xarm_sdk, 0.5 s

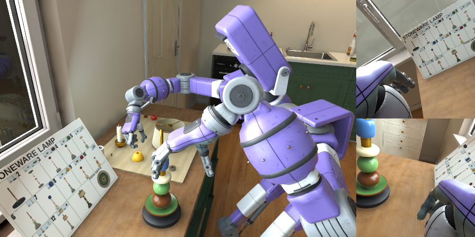R 501 -244 145, -26 26 -93, 72 70 0, 19, tips 17 23 107, 17 70 108, 6 43 74, -10 40 66. L 493 230 362, 0 0 -100, -91 42 0, 96, tips 15 12 123, 21 -106 124, 4 -106 125, -13 -107 122. Base. Camera 675 669 722, -31 -84 -44, -94 34 3
right.set_servo_cartesian([500.7, -243.7, 144.9, -179.8, -21.3, 134.2])
right.set_gripper_position(165)
right.move_thumb(17.1, 23.1, 106.8)
right.move_index(16.9, 70.1, 108.0)
right.move_middle(6.2, 43.2, 74.0)
right.move_ring(-9.8, 40.4, 65.8)
left.set_servo_cartesian([492.9, 229.7, 361.9, -179.9, -0.1, -114.8])
left.set_gripper_position(850)
left.move_thumb(15.1, 12.0, 123.1)
left.move_index(21.1, -105.7, 124.2)
left.move_middle(4.0, -106.2, 125.3)
left.move_ring(-12.5, -106.9, 121.5)
base.move(0.0, 0.0, 0.0)

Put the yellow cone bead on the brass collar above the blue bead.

right.set_servo_cartesian([494.1, -336.6, 88.0, -180.0, -20.1, 122.1])
right.set_gripper_position(169)
right.move_thumb(17.0, 23.0, 106.8)
right.move_index(17.4, 70.3, 108.0)
right.move_middle(6.2, 43.2, 74.1)
right.move_ring(-9.8, 40.6, 65.7)
left.set_servo_cartesian([492.9, 229.7, 361.6, -179.9, 0.0, -114.8])
